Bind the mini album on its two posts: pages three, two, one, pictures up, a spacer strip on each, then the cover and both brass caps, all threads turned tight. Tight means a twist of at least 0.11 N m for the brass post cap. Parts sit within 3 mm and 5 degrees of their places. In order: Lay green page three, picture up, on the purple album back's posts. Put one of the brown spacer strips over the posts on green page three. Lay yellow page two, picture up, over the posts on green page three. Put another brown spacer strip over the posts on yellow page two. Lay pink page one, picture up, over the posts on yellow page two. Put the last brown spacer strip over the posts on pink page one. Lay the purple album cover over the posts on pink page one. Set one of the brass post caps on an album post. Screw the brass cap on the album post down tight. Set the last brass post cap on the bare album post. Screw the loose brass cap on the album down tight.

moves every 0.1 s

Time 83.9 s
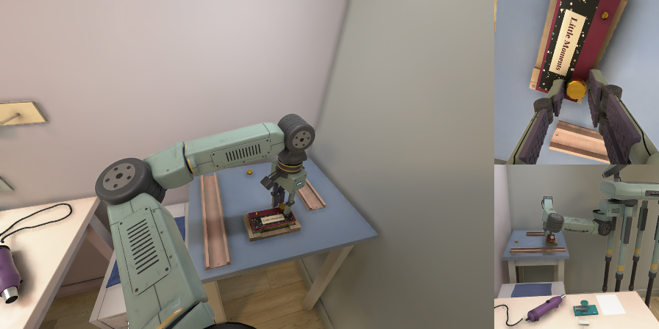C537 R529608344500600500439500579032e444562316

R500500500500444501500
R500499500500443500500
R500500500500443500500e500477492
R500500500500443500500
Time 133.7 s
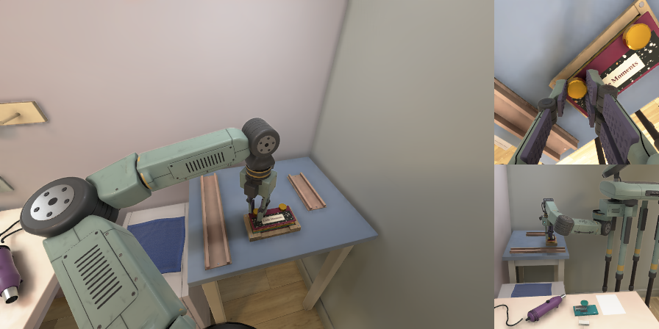C537 R509608339500600500580500440023e428561300

R500500500500557500500e501495499
R500500500500556500500
R500499500501557500500e500494498
R500500500500558500500e500497499
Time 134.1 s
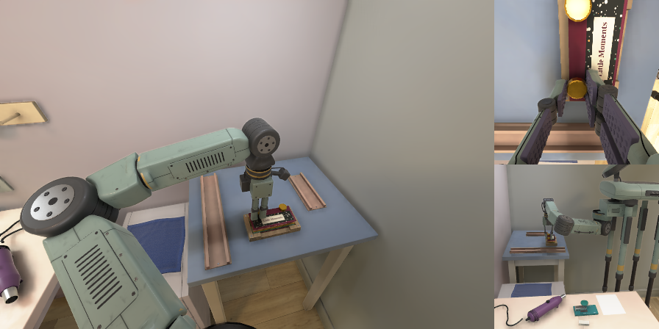C537 R509608339500600500513500401023e428561300

R500500500500558500500
R500500500500558500500e500500500
R500500500500558500500
R500499500501558500500e500497499
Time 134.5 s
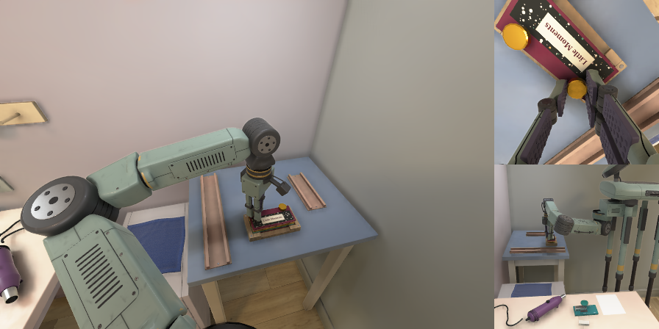C537 R509608339500600500436500423023e428561301

R500499500500558500500e499498499
R500499500500557500500
R500500500500558500500e500500500
R500500500500558500500e499499499
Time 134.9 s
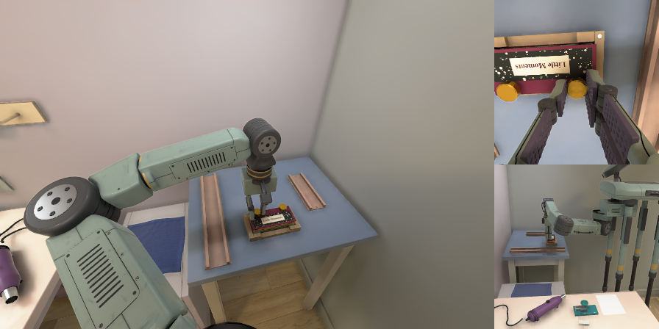C537 R509608339500600500401500483023e428562301

R499499500500558500500e499495497
R500499500500557500500e499499499
R500499500500557500500
R500499500500553500500
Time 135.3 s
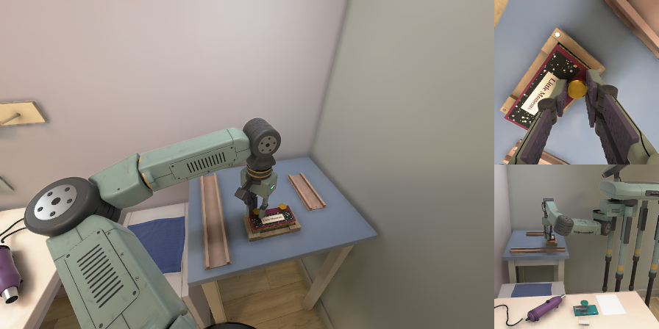C537 R509608339500600500421500561023e428562301

R500500500500534500500
R500500500500514499500
hold
R499500500500500500500
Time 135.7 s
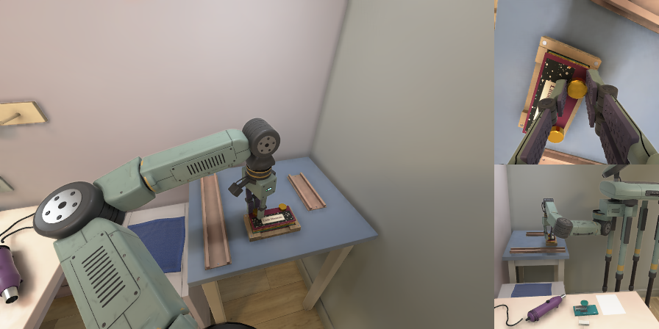C537 R509608339500600500443500582023e428566302

R500499500500499500510
R500499500500496500509
R500500500500490500500
R500500500500473500500
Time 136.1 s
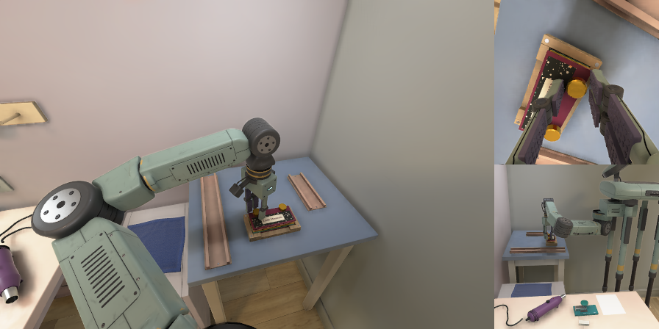C537 R509608339500600500434500575032e428565302

R500500500500455500500e499481493
R500500500500446500500
R500500500500445500500
R500500500500444500500
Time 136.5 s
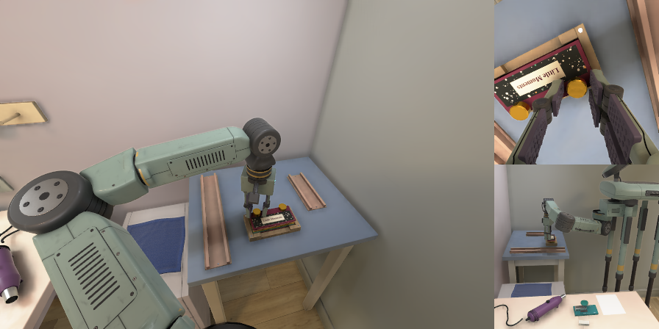C537 R509608339500600500402500521032e428557299

R500500500500443500500
R500500500500445500500
R500500500500445500500e501488495
R500500500500444500500e500494497
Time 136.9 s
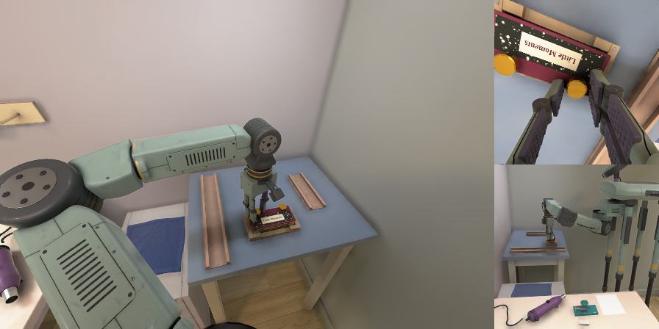C537 R509608339499600500417500444032e429550297

R500500500500444499500e499503500
R500499500500444500500e499501500
R500500500500445500500e500496498
R500500500500446500500e500500500
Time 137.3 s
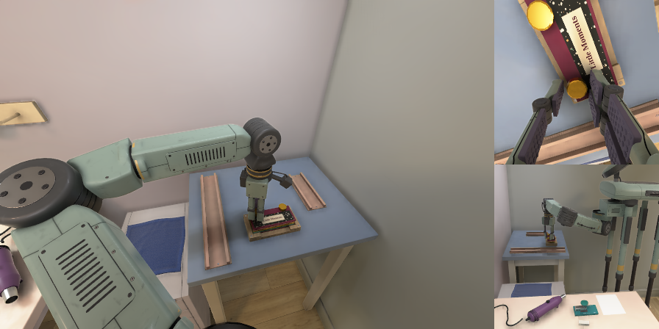C537 R509608339500600500481500402032e429549296

R500500500500444500500e499500499
R500500500500444500500e499503501
R500500500500445500500
R500500500500445500500e500500500
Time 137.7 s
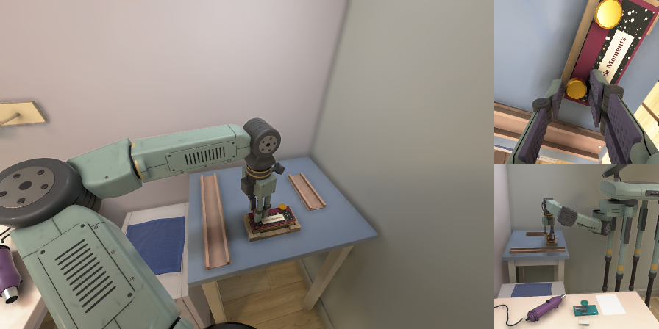C537 R509608339500600500564500423032e429549296

R500500500500443500500e500499499
R500500500500444500500e499506502
R499500500500444500500e501499500
R500500500500444500500e499501500
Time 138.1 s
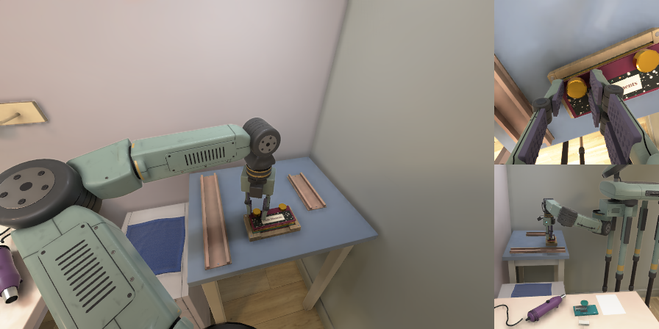C537 R509608339500600500598500482032e429549296

R500500500500444500500e500498499
R500500500500444500500e500502501
R500500500500447500500e500502501
R500500500500466500500
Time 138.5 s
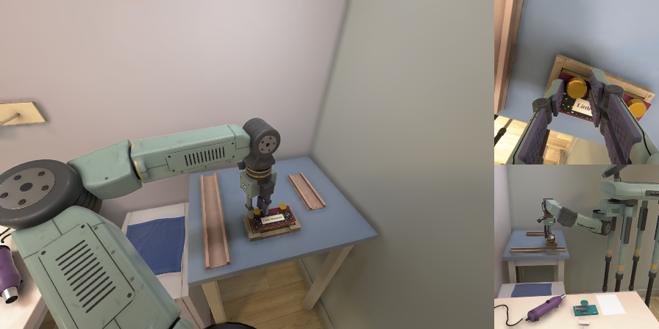C537 R509608339500600500582500557032e429549296

hold
R500500500500498500500
hold
R500500500500501500482
R500500500500504500500
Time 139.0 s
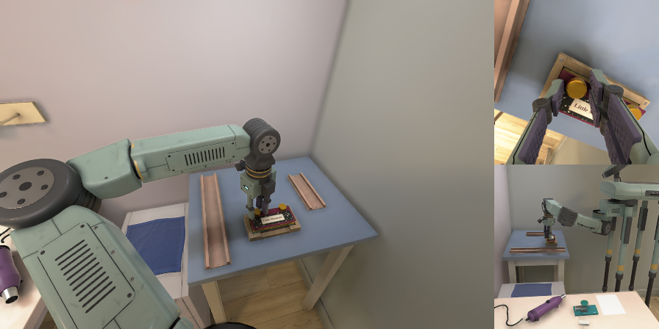C537 R509608339500600500576500565032e429549296

R500500500500511500500
R500500500500528500500
R500500500500545500500
R500500500500555500500e498524509
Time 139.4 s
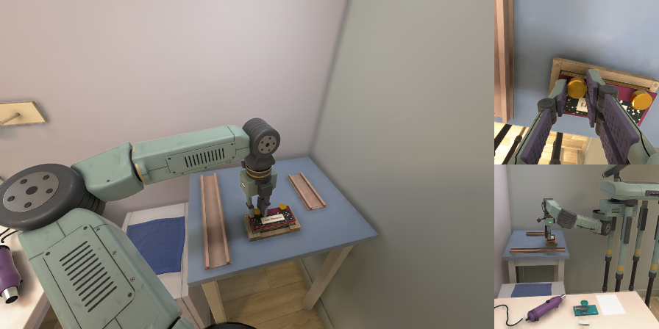C537 R509608339500600500594500534023e428553297

R500500500500557500500
R500500500500557500500
R500500500500557500500e500508503
R500500500500557500500e500502501
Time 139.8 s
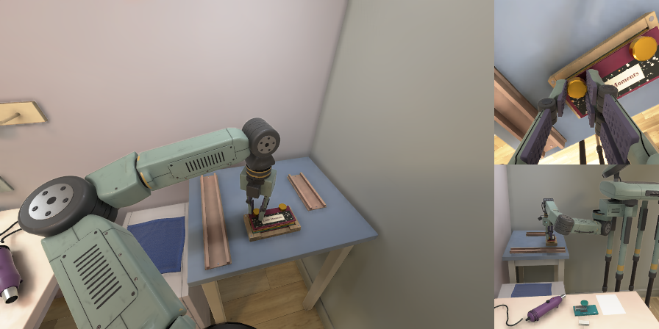C537 R509608339500600500590500455023e428561300

R500500500500557500500
R500500500500557500500e500500500
R500500500500556500500
R500500500500558500500e500497499
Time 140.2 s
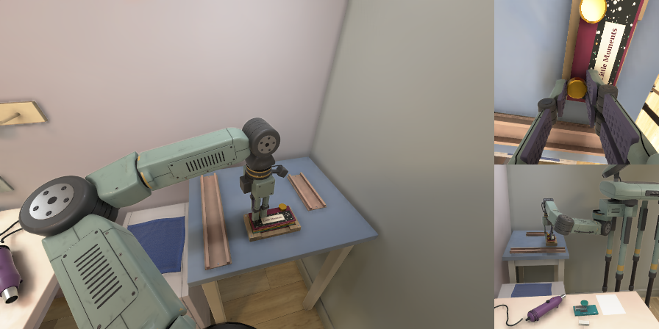C537 R509608339500600500530500405023e428561301

R500500500500557500500e500497499
R500500500500556500500
R500500500500557500500e500499500
R500500500500558500500e500499500
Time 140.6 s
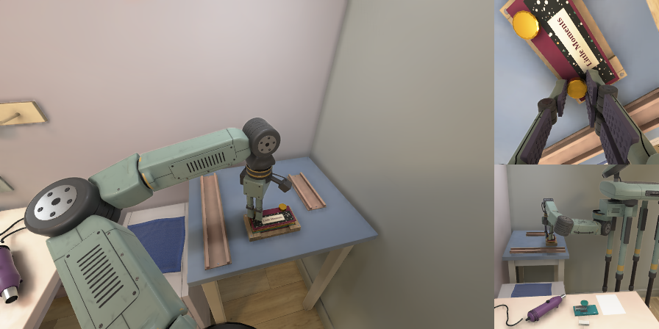C537 R509608339500600500452500412023e428562301

R500500500501558500500e499497498
R500500500500558500500e499499499
R499500500500558500500
R499500500500558500500e501499500
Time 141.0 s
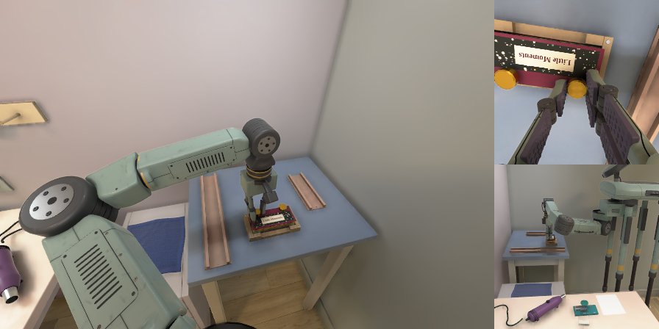C537 R509608339501600500404501473024e428562301

R499500500500555501500e501497500
R500500500500536501500
R500500501500515501500
R500500501500504500500
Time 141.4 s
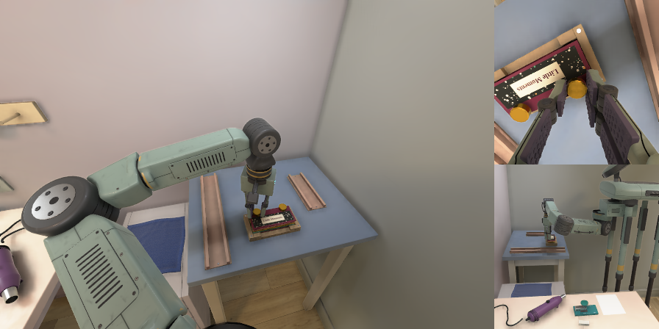C537 R509608339500600500403500524023e428561301

hold
R500500500500501499513
hold
hold
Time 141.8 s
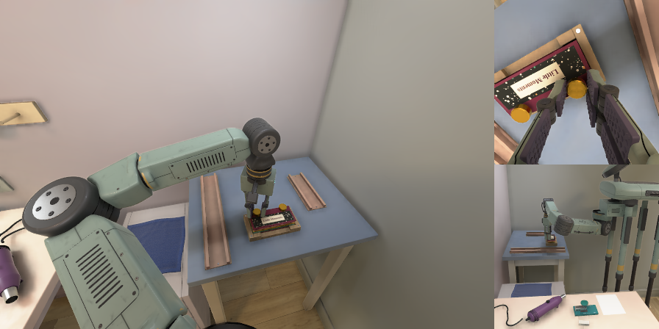C537 R509608339500600499403500525028e428562301

hold
hold
hold
R500498500
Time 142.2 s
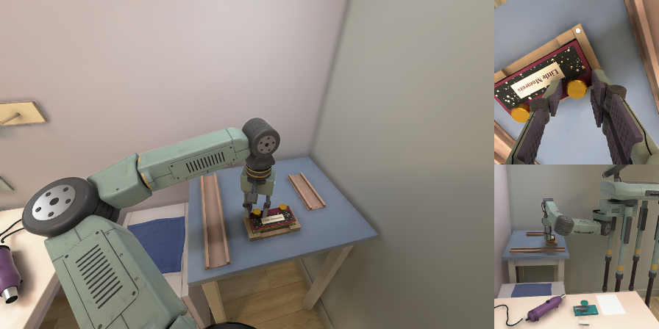C537 R509608339500600500403501525036e428562301

R500491500
R500481500
R501467495e504480497
R502456490e505461488
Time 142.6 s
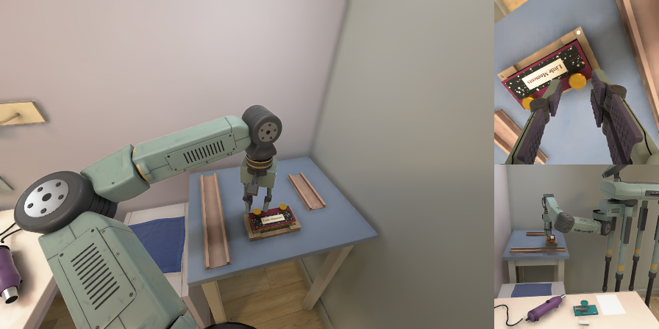C537 R509598337500600500403501525036e429558300

R503451486e506457485
R503453485
R503465488500500500500
R502477492
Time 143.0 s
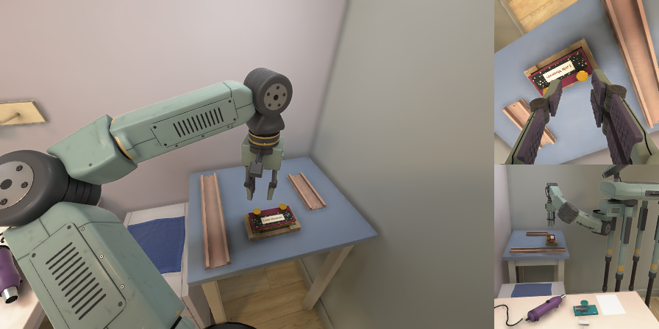C537 R510581332500600500403500525036e431544295

R501488496
hold
R500500500
hold
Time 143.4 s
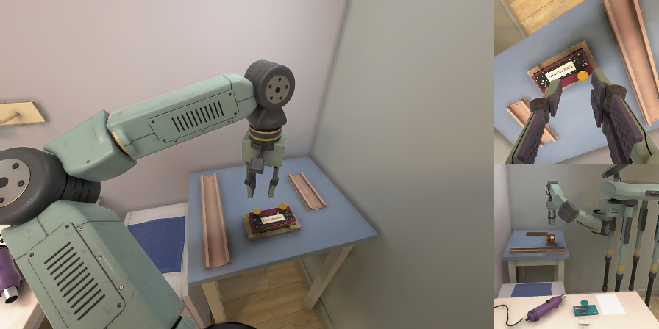C537 R510579332500600500403500525036e431543295

hold
hold
hold
hold
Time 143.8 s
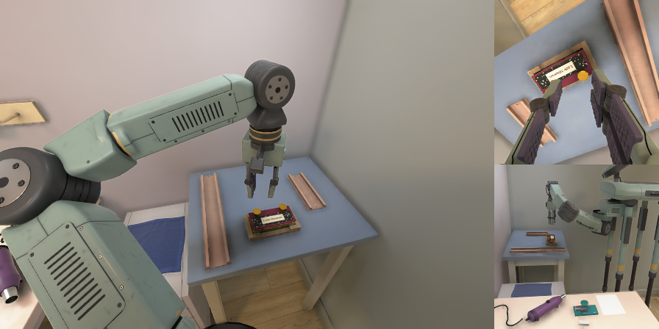C537 R510579332500600500403500525036e431543295

hold
hold
hold
hold
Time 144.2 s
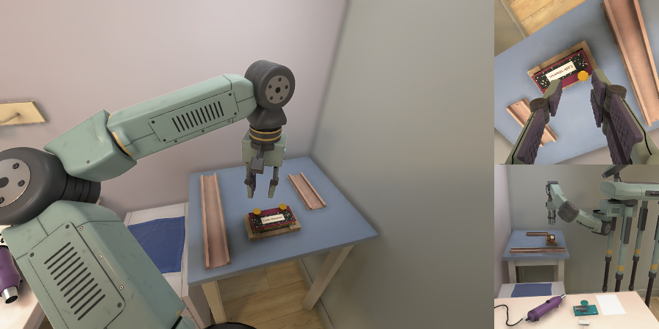C537 R510579332500600500403500525036e431543295

done
